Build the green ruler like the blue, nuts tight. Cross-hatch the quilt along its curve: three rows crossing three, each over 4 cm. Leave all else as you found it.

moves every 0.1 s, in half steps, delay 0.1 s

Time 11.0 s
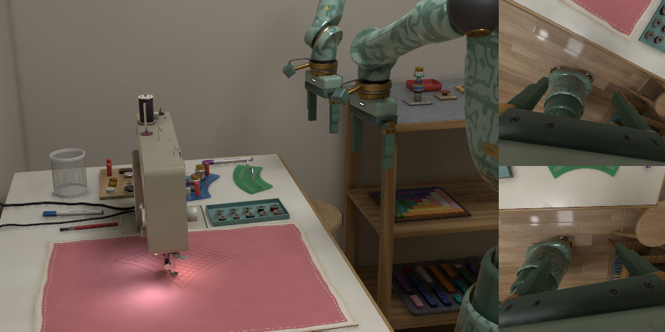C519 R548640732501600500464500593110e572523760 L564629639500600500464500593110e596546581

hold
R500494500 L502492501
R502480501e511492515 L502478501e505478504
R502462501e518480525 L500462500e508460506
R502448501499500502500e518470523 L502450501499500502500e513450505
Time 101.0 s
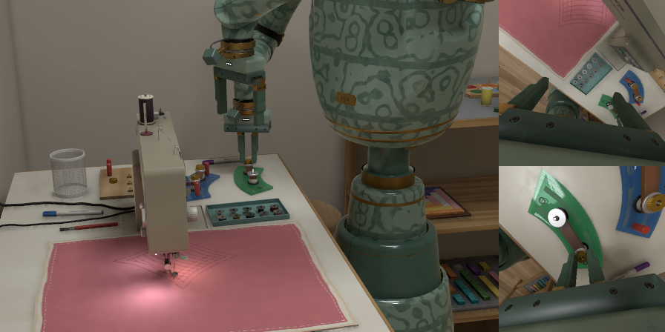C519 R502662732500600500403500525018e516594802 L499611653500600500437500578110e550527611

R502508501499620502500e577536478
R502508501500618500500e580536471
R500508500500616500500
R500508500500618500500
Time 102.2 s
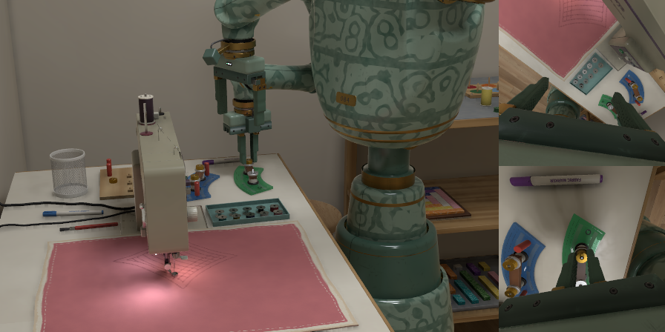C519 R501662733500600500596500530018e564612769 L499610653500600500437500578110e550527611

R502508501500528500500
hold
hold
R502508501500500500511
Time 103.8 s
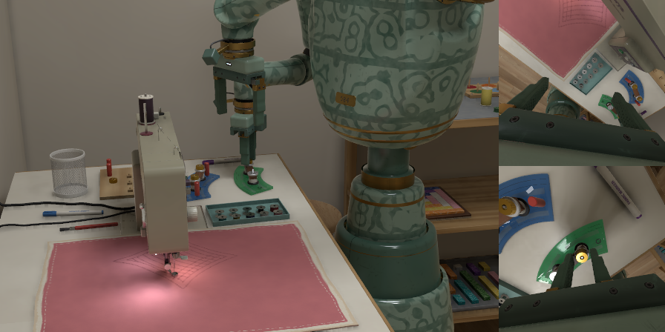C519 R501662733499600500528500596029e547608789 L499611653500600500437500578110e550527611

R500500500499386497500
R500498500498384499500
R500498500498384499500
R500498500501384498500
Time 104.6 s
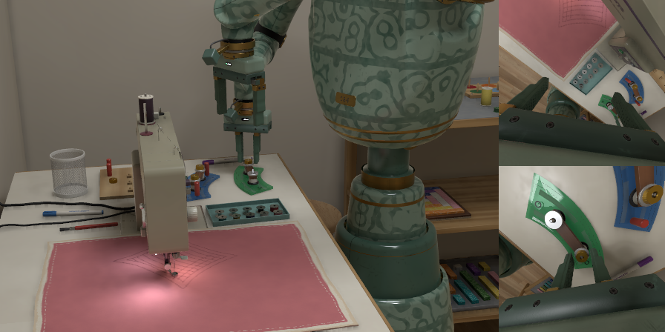C519 R502662733500600501401500514029e515594802 L499611653500600500437500578110e550527611

R500500500498384499500
R501500498500384500500
R501498498500386500500
R500498500501386498500
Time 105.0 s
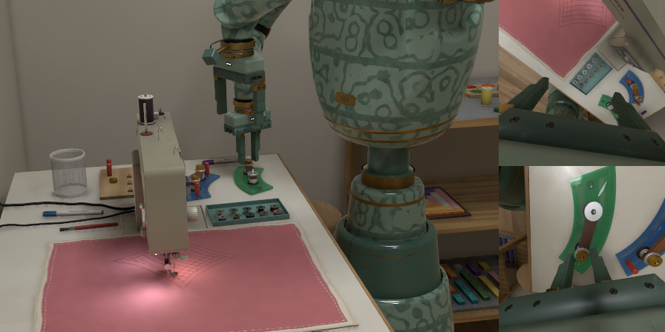C519 R502662733500600500425500434029e505588802 L499610653500600500437500578110e550527611

R502500501501386498500e472484495
R502500501501384498500
R502498501499382497500
R500498500498410499500
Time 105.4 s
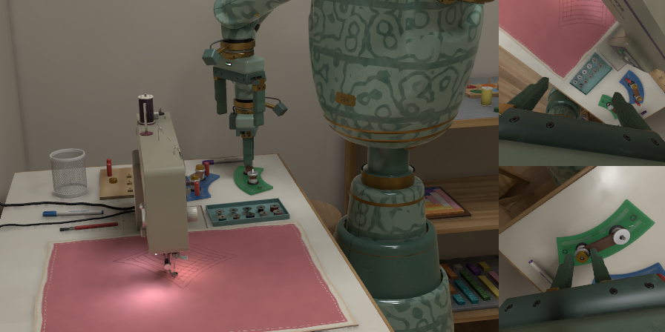C519 R502662733500600501500501400029e498584801 L499611653500600500437500578110e550527611

R500500500500456500500
hold
R501500498500500500500
hold
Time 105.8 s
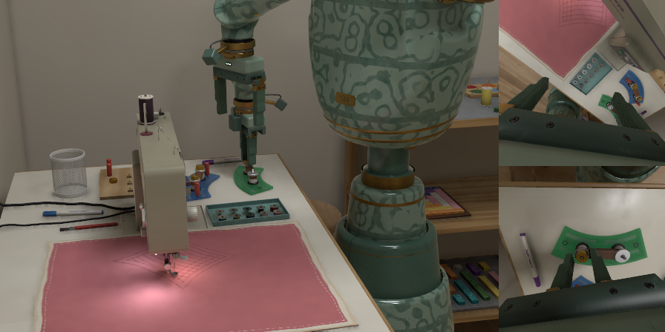C519 R502662733500600500540500408029e495583800 L499611653500600500437500578110e550527611

hold
hold
R501498498500500500471
hold
hold
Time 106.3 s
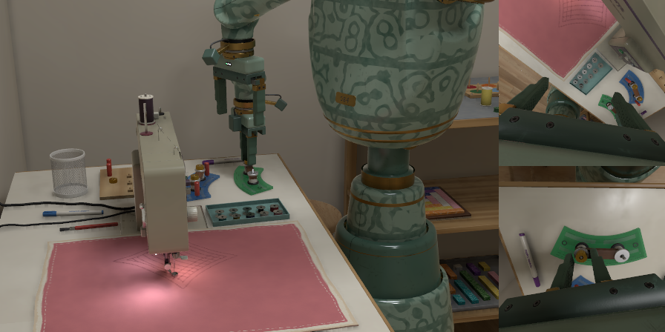C519 R502662732500600500540500408024e495583800 L499611653500600500437500578110e550527611

hold
R499502502500524500500
R499506502500566500500e520512504
R499508502500596500500
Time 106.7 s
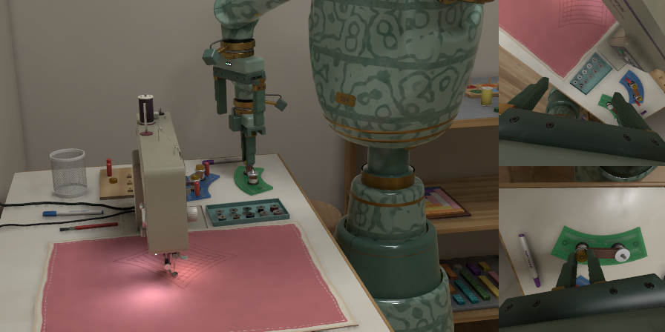C519 R502662732500600500534500406019e495583800 L499611653500600500437500578110e550527611

R499508502499608502500
R499508502499610502500
R499510502499610502500e535524504
R499510502500608500500e540526504
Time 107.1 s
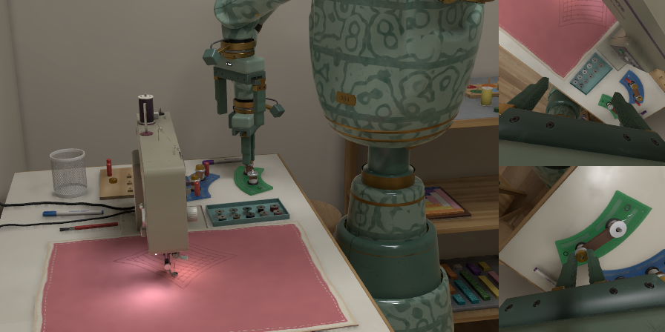C519 R502662732500600500461500408019e501586802 L499611653500600500437500578110e550527611

R499510502500608500500e545528502
R499512502500610500500
R499512502502608501500
R499514502501610503500
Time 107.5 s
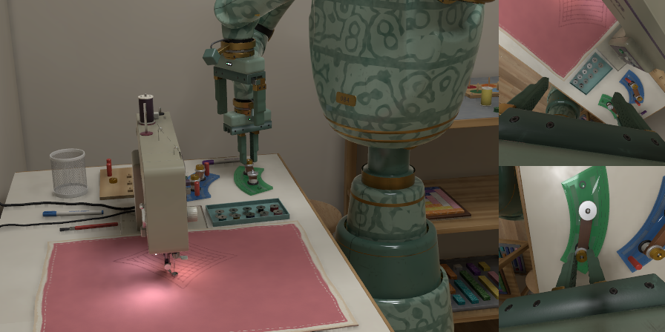C519 R502662732500600500407500462019e509591803 L499610653500600500437500578110e550527611

R499514502501610503500e561534494
R499514502500608500500e567534490
R499516502500610500500e570534484
R499516502500610500500e571534480
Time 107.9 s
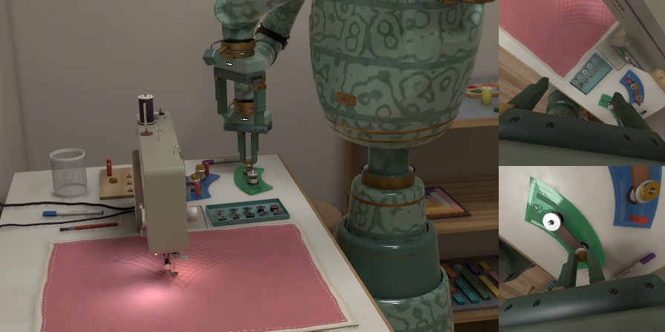C519 R502662732500600500408500540019e520597802 L499610653500600500437500578110e550527611

R499516502500610500500e575536473
R499516502500608500500
R499516502502610501500
R499514502502586501500
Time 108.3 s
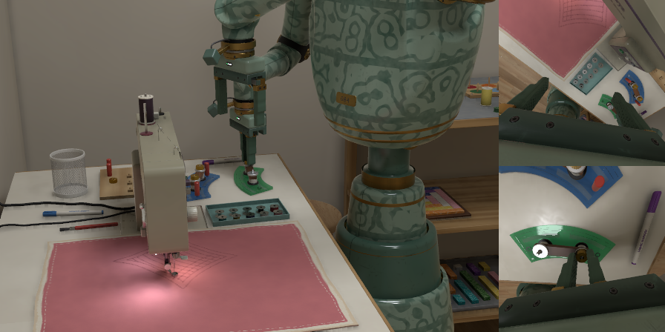C519 R502662732500600499464501593019e535603797 L499611653500600500437500578110e550527611

R499514502500546500500
hold
hold
R499512502502540501500
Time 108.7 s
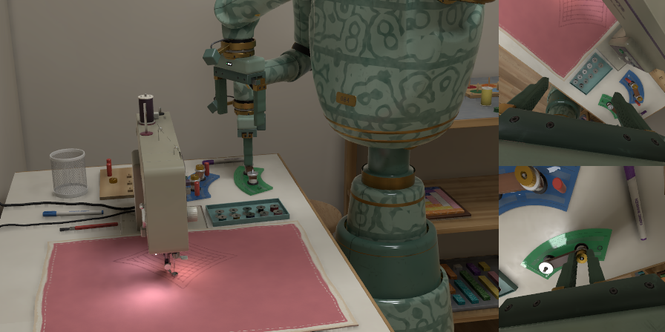C519 R501663732500600499502501600018e542606792 L499610653500600500437500578110e550527611

R501512503502572501500
R504512502502558501500
hold
R501510503501506498500
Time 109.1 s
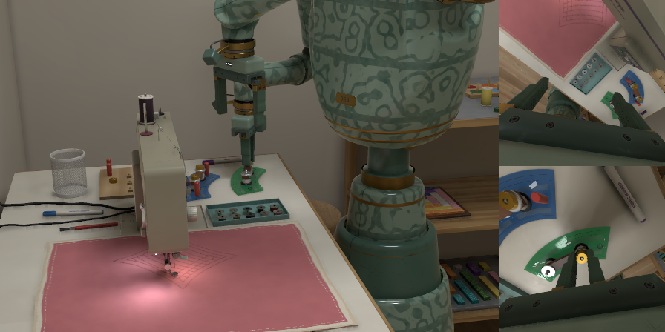C519 R501663732499600500534501594018e549609787 L499611652500600500437500578110e550527611

hold
hold
R501516503
R501520503
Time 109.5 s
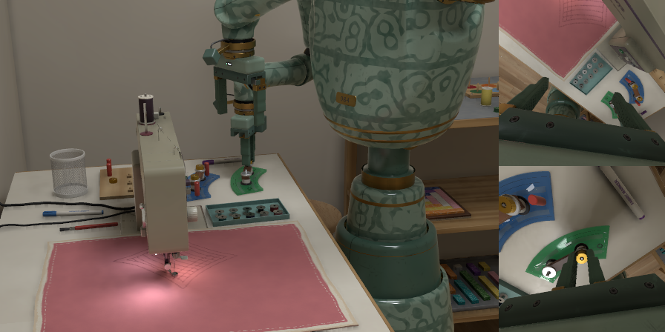C519 R501663732499600500536501593018e550609787 L499610653500600500437500578110e550527611

hold
R501520503501504498500
R502520501501520498500
R502520501501538498500
